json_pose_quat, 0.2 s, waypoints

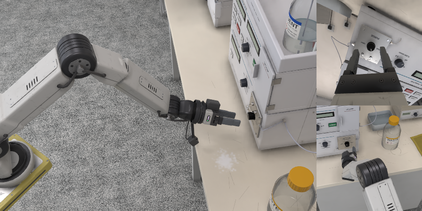R 602 -406 998, 54 -79 -29, 61 61 -51, 47. Camera -6 -706 1918, 45 43 -78, 62 -78 -8
{"arm": {"position": [0.602, -0.406, 0.998], "rotation": [0.429, 0.163, 0.788, -0.411], "gripper": 0.047}}

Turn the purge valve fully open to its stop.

{"arm": {"position": [0.622, -0.422, 0.999], "rotation": [0.434, 0.167, 0.787, -0.406], "gripper": 0.040}}
